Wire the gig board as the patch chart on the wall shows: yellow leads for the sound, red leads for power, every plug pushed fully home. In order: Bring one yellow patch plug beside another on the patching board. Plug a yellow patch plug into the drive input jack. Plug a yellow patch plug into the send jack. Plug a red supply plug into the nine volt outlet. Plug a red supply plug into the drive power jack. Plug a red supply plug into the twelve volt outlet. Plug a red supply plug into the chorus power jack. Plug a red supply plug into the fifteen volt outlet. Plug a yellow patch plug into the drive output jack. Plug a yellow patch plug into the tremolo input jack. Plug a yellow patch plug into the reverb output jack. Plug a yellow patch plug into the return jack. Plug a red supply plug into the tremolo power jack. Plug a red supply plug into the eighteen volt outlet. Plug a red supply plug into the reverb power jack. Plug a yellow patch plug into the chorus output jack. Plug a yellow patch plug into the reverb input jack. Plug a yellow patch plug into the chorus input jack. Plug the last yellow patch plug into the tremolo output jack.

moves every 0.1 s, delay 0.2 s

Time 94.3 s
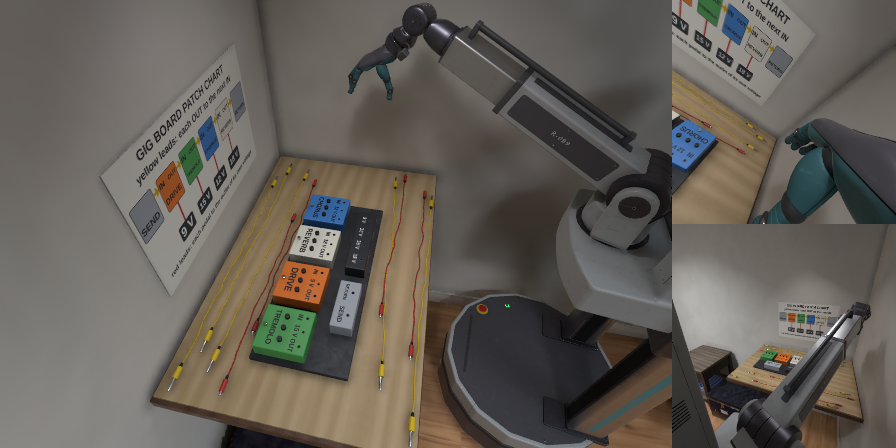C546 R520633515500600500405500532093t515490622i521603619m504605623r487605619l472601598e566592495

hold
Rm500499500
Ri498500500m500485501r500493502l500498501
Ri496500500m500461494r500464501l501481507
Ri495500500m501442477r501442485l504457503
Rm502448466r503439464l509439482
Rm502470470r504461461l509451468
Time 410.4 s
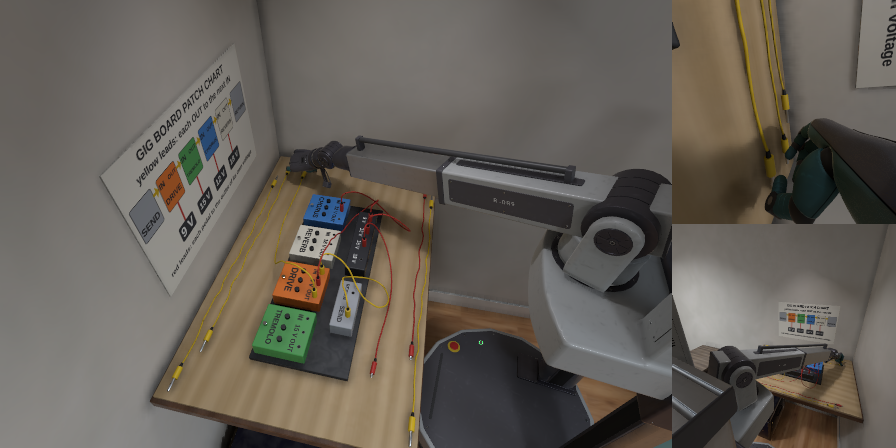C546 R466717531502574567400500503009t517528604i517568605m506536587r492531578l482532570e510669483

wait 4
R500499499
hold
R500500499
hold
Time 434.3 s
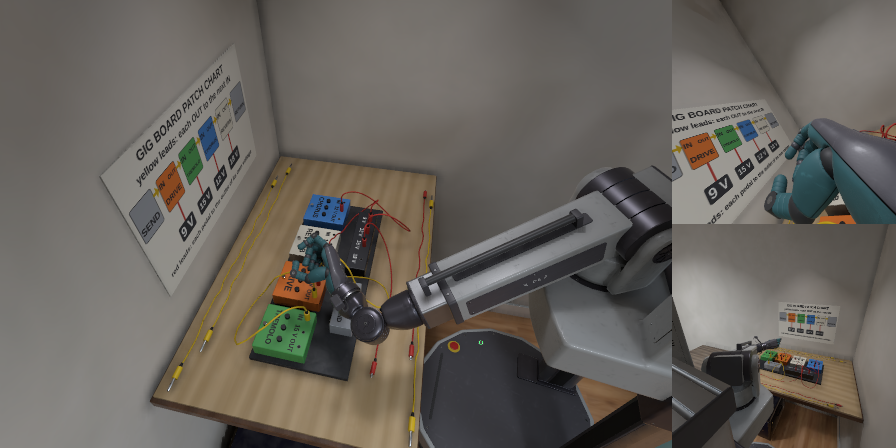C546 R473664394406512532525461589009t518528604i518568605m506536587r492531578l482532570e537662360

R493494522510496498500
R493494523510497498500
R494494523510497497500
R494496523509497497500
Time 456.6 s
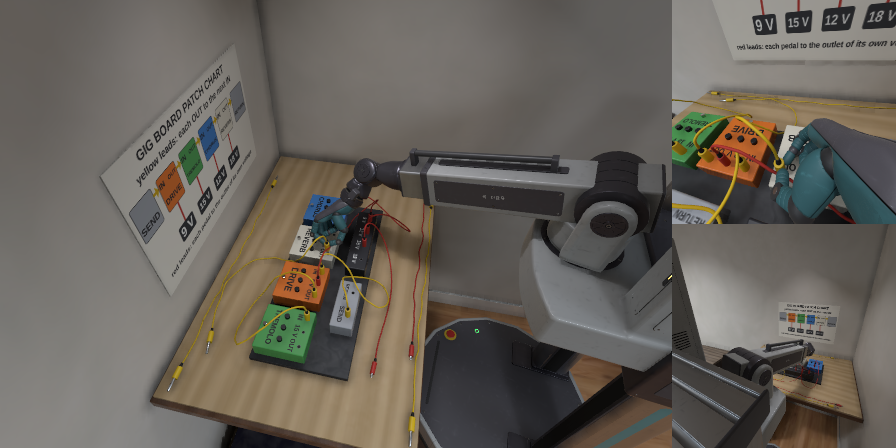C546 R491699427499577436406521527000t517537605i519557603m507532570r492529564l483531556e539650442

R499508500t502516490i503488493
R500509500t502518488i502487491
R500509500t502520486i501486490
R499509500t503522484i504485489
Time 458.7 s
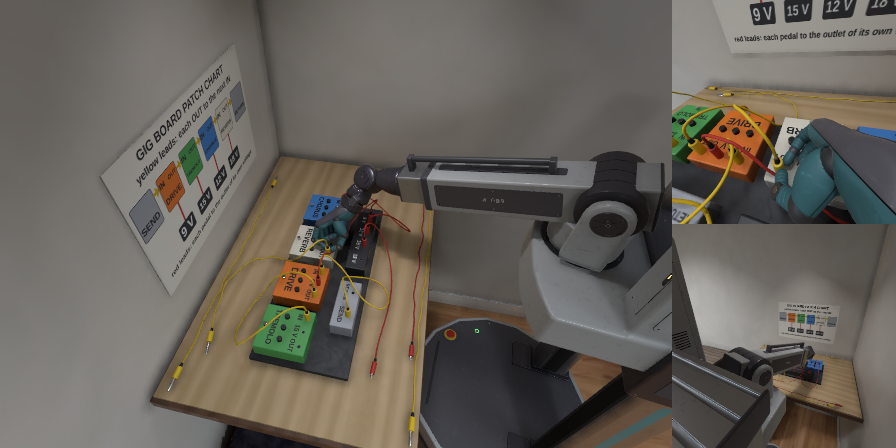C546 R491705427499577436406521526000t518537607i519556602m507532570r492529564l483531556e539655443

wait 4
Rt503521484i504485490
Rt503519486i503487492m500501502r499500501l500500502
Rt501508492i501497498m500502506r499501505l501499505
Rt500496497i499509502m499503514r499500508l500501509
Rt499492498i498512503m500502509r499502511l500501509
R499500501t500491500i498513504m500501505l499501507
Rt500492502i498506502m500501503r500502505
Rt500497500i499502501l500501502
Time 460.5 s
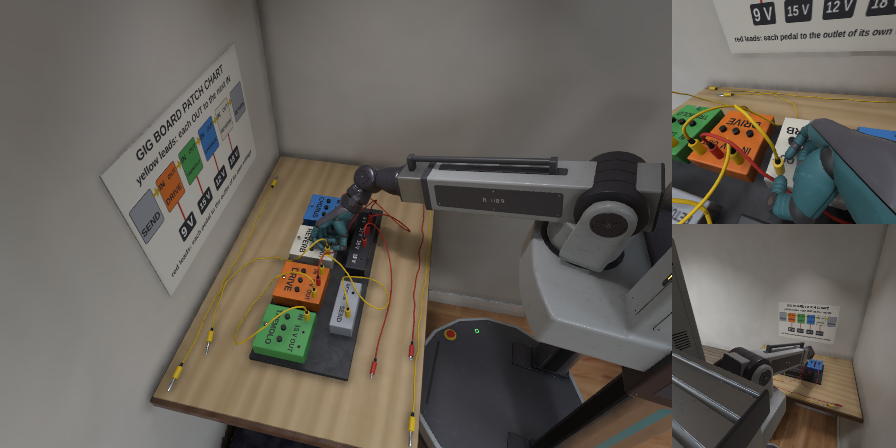C546 R491705427499577436406521526009t517527604i518568606m507536586r491531578l482532570e539655443

R500497504500501501500
R500490510501502502500
R497481517503503503500
R493472523505503505500
R487463517507501507500
R481456505509498509500
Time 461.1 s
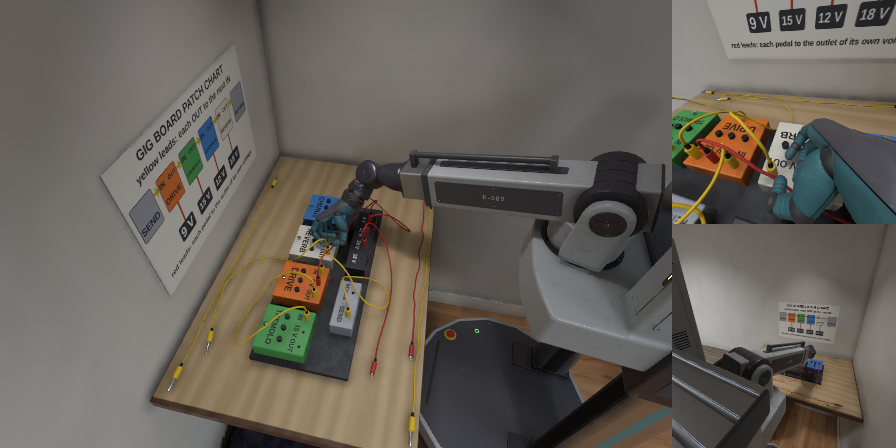C546 R490700432494579438406516529009t517527604i518568606m507536586r491531578l482532570e541649446

R479452495509496509500
R479450492509496510500
R479456492507496509500
R477466491505496507500
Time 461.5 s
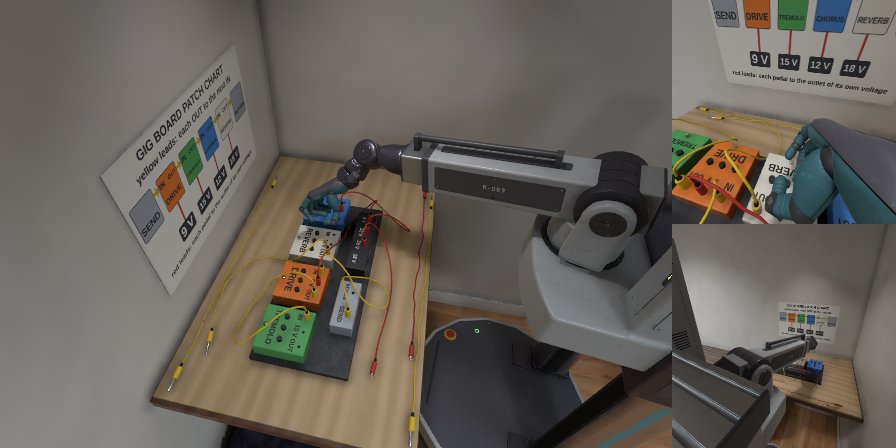C546 R483681434486585448404501527009t517527604i518568606m507536586r491531578l482532570e538634443

R481479493503497505500
R490491497
hold
hold
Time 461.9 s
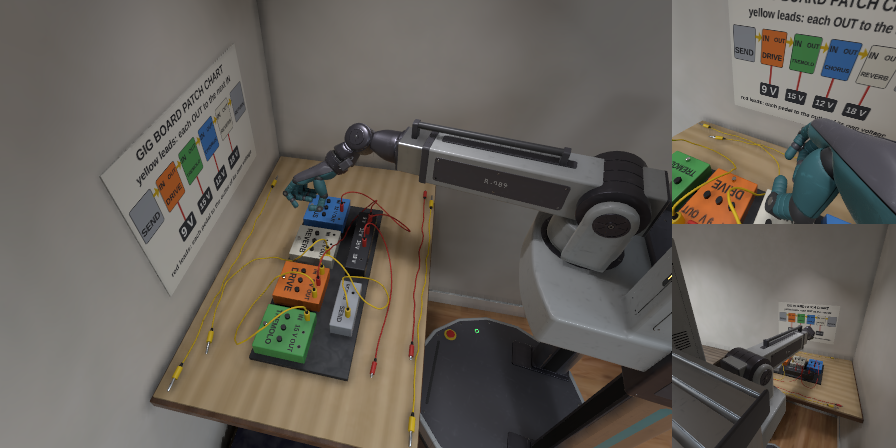C546 R475669431481587454403491523009t517527604i518568606m507536586r491531578l482532570e533627440

hold
B499504500
B497513500
B495525500
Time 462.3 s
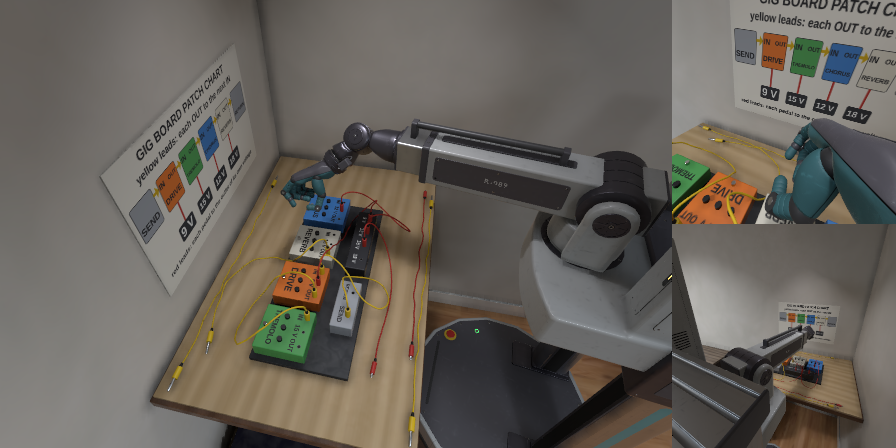C546 R474669431481586454403491523009t517527604i518568606m507536586r491531578l482532570e533628440

B493536501
B492545501
B491549501
B490549500
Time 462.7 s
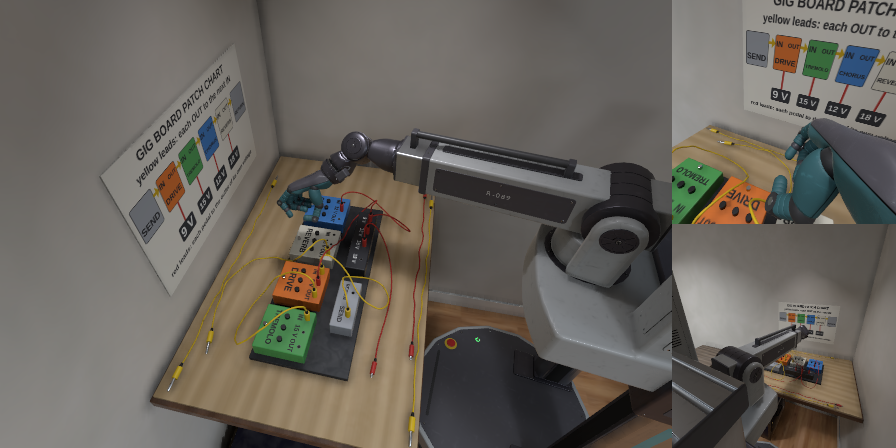C546 R472668417481586453403490522009t517527604i518568606m507536586r491531578l482532570e531628425

B491546500
B492538501
B494528501
B497515500
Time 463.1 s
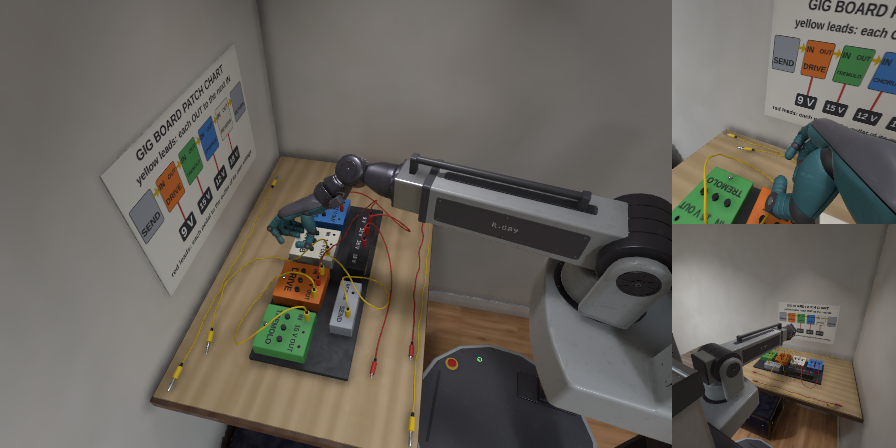C546 R469668396481587454403490522009t517527604i518568606m507536586r491531578l482532570e529628406

hold
hold
hold
hold
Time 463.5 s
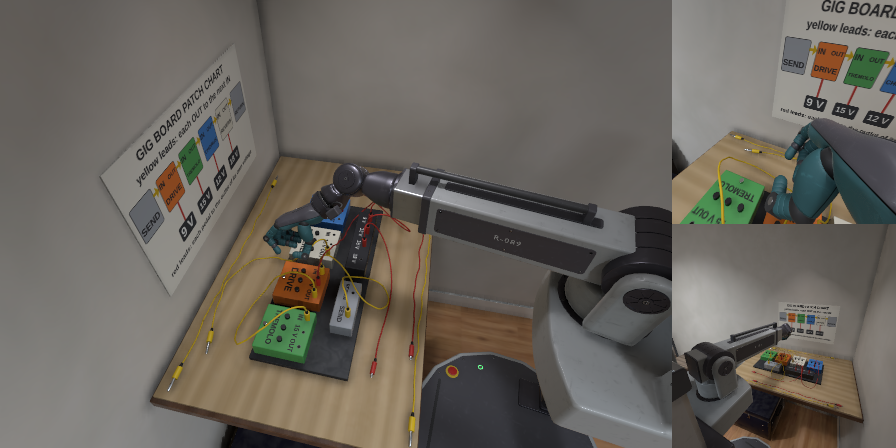C546 R469669394481586453403490522009t517527604i518568606m507536586r491531578l482532570e528628403

R486511495501498499500
R472522492501496497500
R463530489502495497500
R461532488503494497500
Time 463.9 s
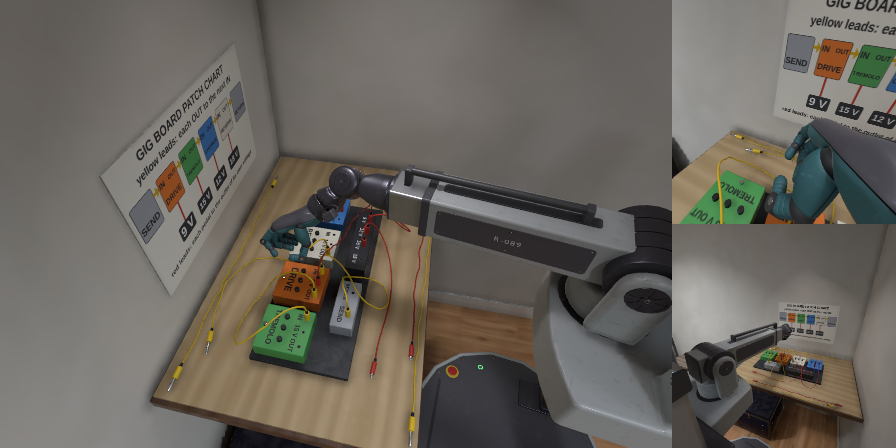C546 R464673391484587454402492519009t517527604i518568606m507536586r491531578l482532570e522631402

R460533487504494498500
R460533488504495498500
R460534487504495498500
R460534488504495499500
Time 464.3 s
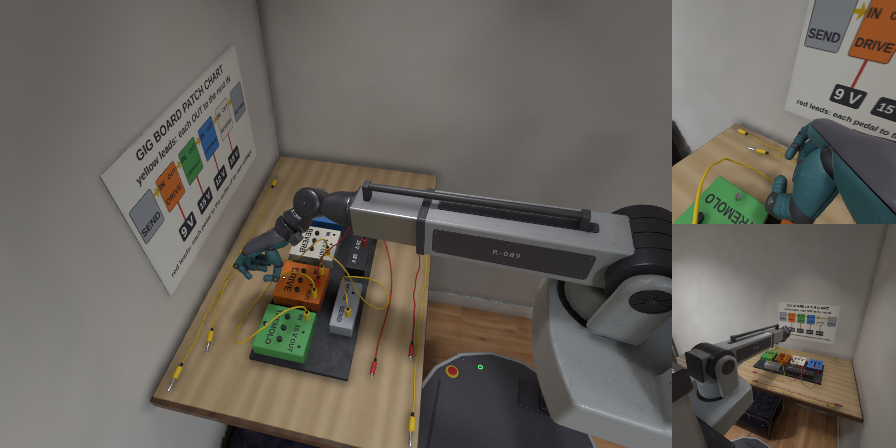C546 R448687386491590457401495511009t517527604i518568606m507536586r491531578l482532570e503641399

R461535488504495499500
R462534488504495499500
R464534488504496499500
R467533489504496499500
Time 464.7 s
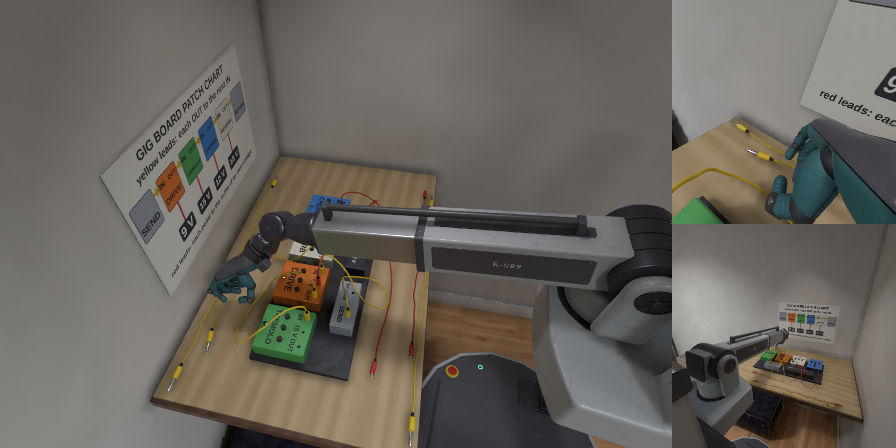C546 R431702380497592462400498502009t517527604i518568606m507536586r491531578l482532570e484652395

R474529492503497499500
R480523494502498500500
R487517497501499500500
R493514499
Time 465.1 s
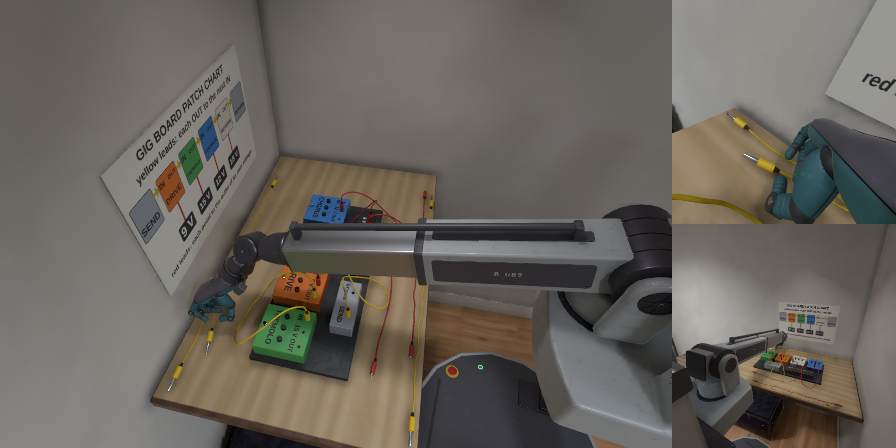C546 R420714376500594465400499497009t517527604i518568606m507536586r491531578l482532570e471662392

R497508500500500499500
hold
hold
hold
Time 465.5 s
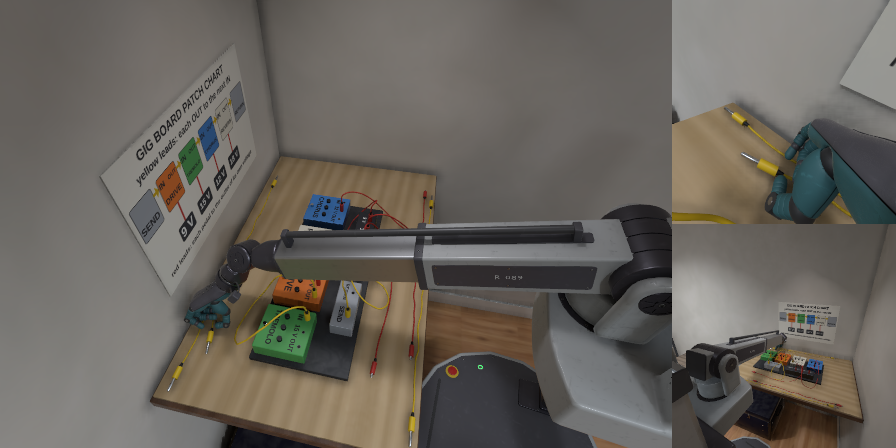C546 R418718375502594466400500497009t517527604i518568606m507536586r491531578l482532570e468665391

hold
hold
hold
R501499501
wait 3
R500501499
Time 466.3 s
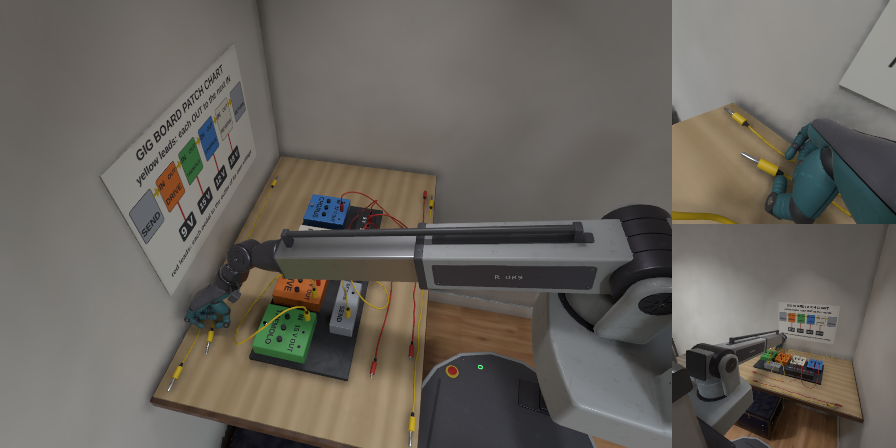C546 R418718376501594466400500497009t517527604i518568606m507536586r491531578l482532570e468665391

R501503495
R501505492500500501500
R500506492
R500507494
R500507497
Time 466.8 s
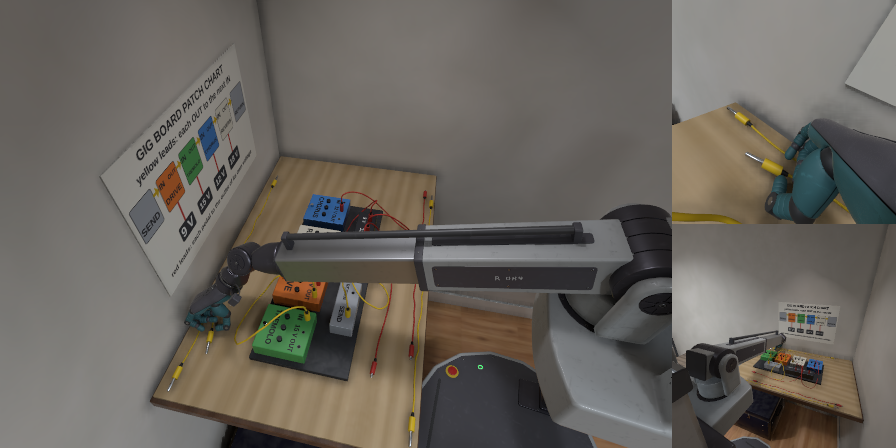C546 R419720373501594466400500497009t517527604i518568606m507536586r491531578l482532570e469666389

R500505499
R500504500
R500503500
R500503501
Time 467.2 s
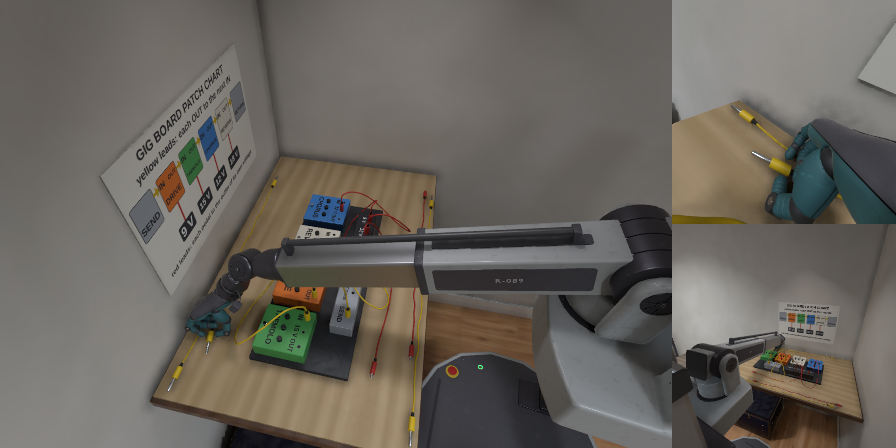C546 R418722372501594466400500497009t517527604i518568606m507536586r491531578l482532570e469669388

R501503501t500504500i500496500
Rt500505500i500495500
hold
Ri501495499
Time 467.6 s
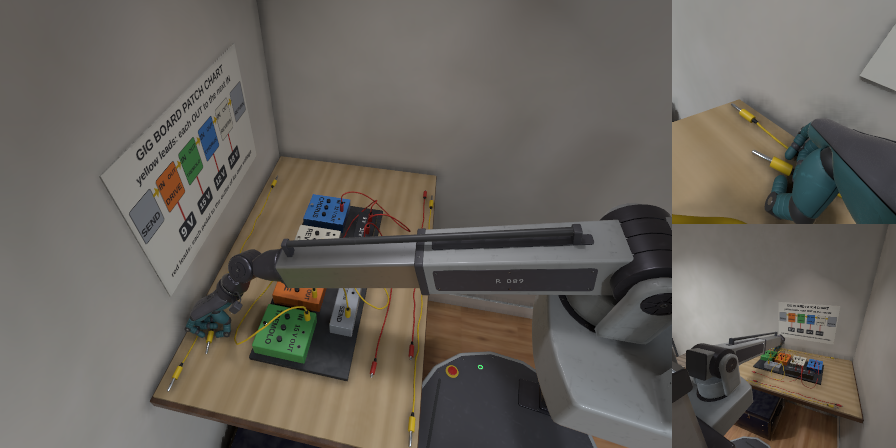C546 R418722372500594466400499497008t517529604i518567605m507536586r491531578l482532570e469669388

Ri501495499
Rt500502500i501495499
Rt500503500i501495499
Rt499504500i500496499
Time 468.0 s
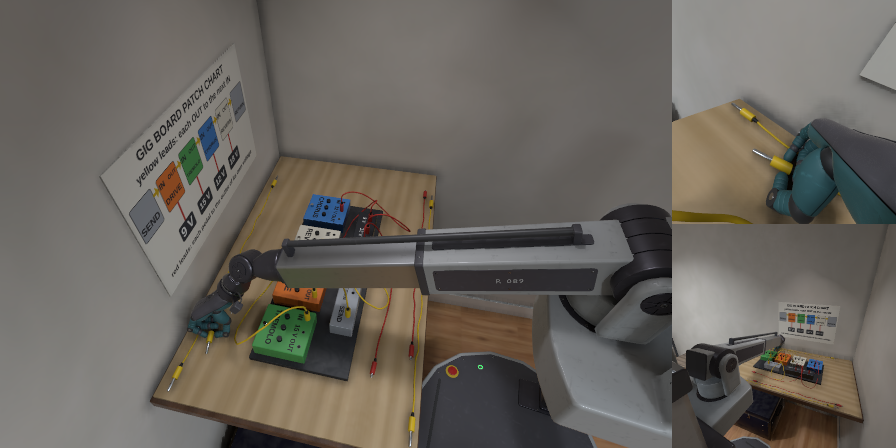C546 R419723372501594466400500497002t518532604i519560604m507536586r491531578l482532570e469669388

R499503500t500502500i499500500
Rt500504498i501496498m500500499r500500498l501500499
Rt500508496i502492495m500498496r500499496l501499497
R499502501t500510495i502488492l502499496
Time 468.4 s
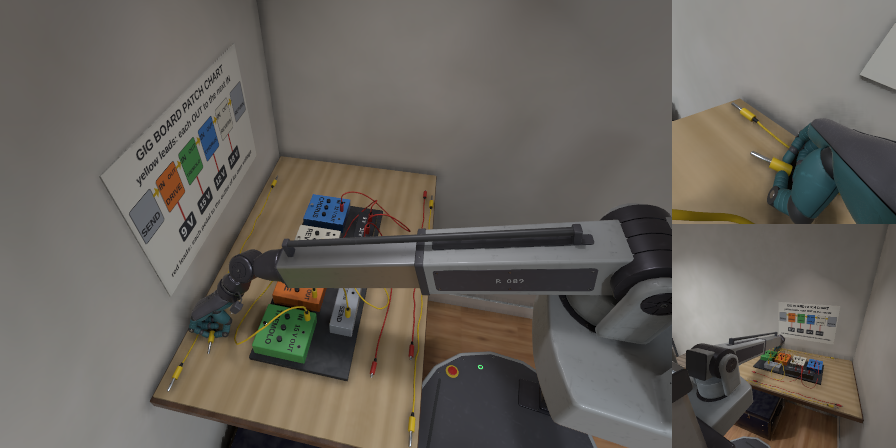C546 R419723372501594466400500497000t518533604i519559604m507536586r491531578l482532570e469669388

Rm500498496r500499496l502499496
Rt500511495i501487492m500498496r500499496l502500496
Rt500511494i497489493m500499496r500499496l501499496
Rm500499496r500499496l501499496
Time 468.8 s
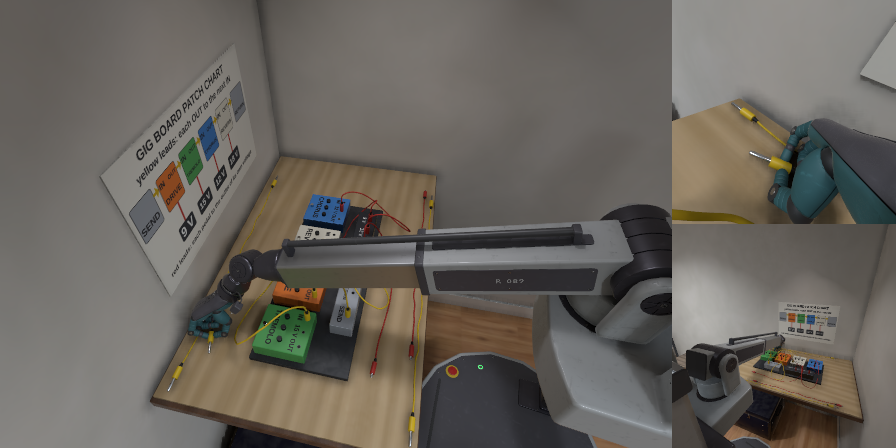C546 R419723372501594466400500497000t519535604i525557603m507534582r492530575l483531565e469669388

Rm500499496r500499496l500499496
Rt500505497i500493496m500499499r500500499l500500499
Rt500499500i499500500m500500502r500501502l500501502
hold
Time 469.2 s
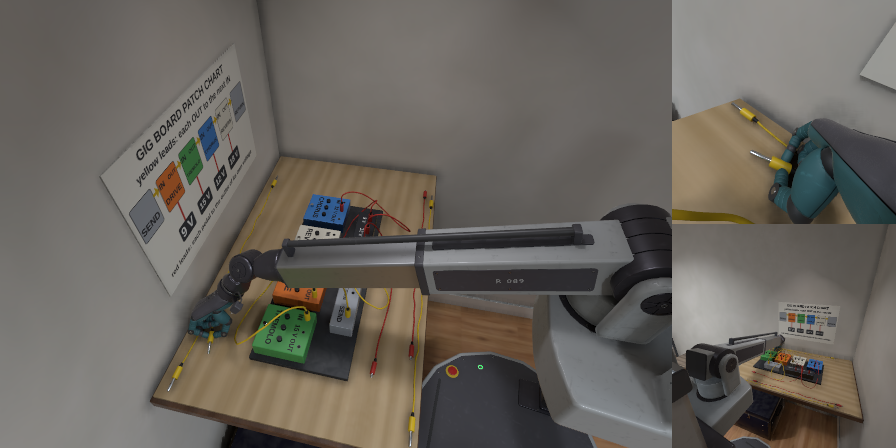C546 R419723372501594466400500497000t519535604i522558603m507532577r492529570l484530560e469669388

Rt500499500i499500500m500501502
Rt500498500i500500499l500500501
Ri500501499
Rt499505499i499496498m500503506r500501504l499502507
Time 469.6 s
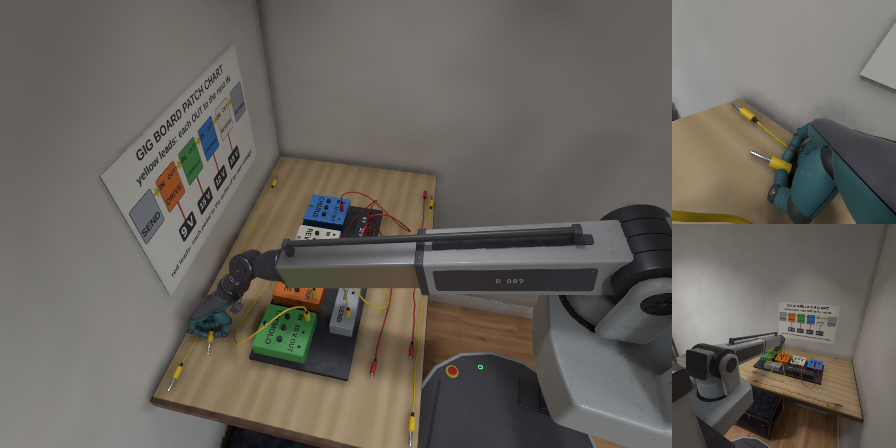C546 R419723372501594466400500497000t519534604i520560604m507533579r492530573l484531562e469669388

R500503500t500510497i500491496m500501502r499500500l500501504
R500504500t500514495i501488494m500500497r500499496l500500499
R499505500t500513494m500498496r500499496l501499496
R499505501500500499500m500499496r500499496l501500496
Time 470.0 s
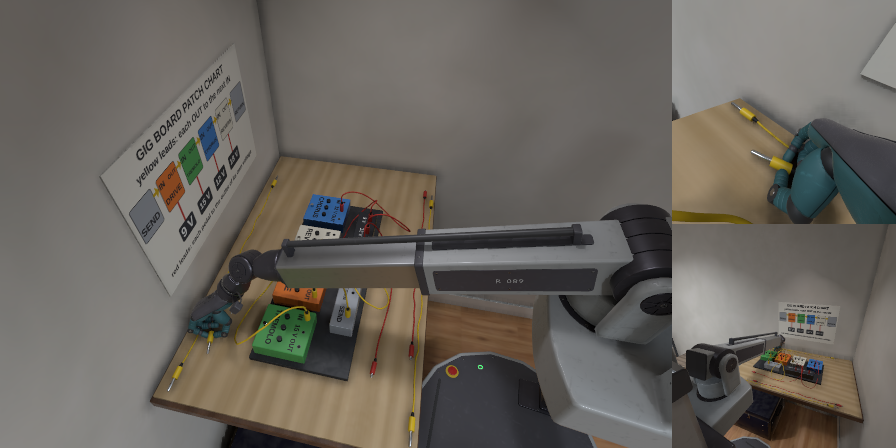C546 R419723372501594466400500497000t519535603i520558603m507535583r491530575l483532566e469669388

Rm500499496r500499496l501500496
Rm500499496r500499496
Rm500499496r500499496l501500497
Rm500499496r500499496l500500497
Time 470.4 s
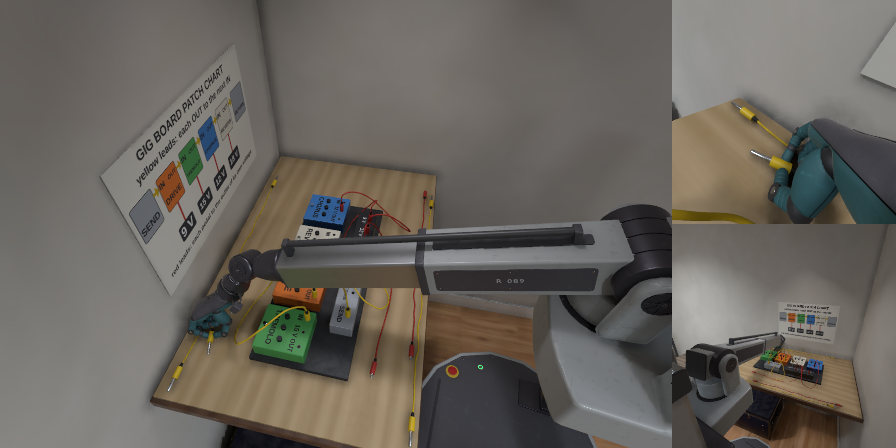C546 R419723372501594466400500497000t519536604i521558603m507533577r492529570l483531561e469669388

hold
Rm500500497r500500497
R499502500500500501500
R500496499501500502500
R501485499503499503500m500500499r500501498
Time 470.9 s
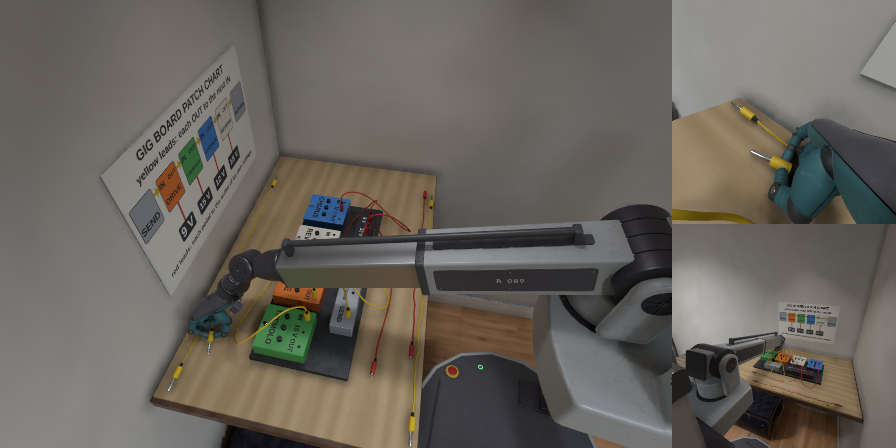C546 R419723372501594466400500497000t519536604i522558604m507532571r492528565l483531557e469669388

R504473499506499505500t501510494i499491495m500500499
R505470500508500507500t501506496i498494497r500501497
R504475500509500507500t501505497i499496498
R503481500510499506500
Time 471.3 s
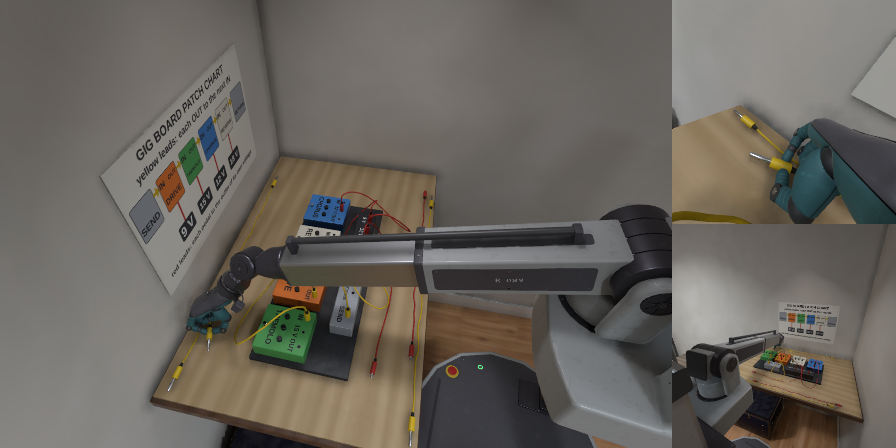C546 R420714371495596473400493496000t518536604i519559604m507532570r492529564l483531556e473661384

R503483499510499506500t501505496i501495497
R502484500509500506500
R502487501509500505500
R502489501509499505500
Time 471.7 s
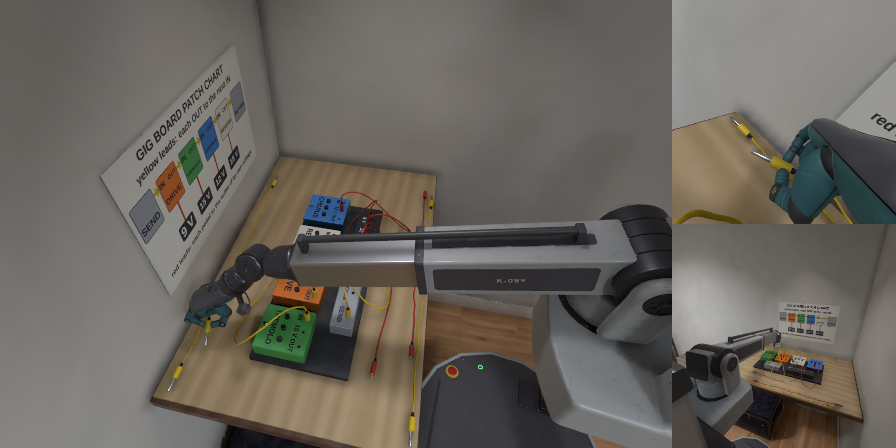C546 R421706372486598487401485494000t518536604i519559604m507532570r492529564l483531556e479655379

R502490500509499505500
R502491501509499505500
R502491501509499505500
R502491501509499505500
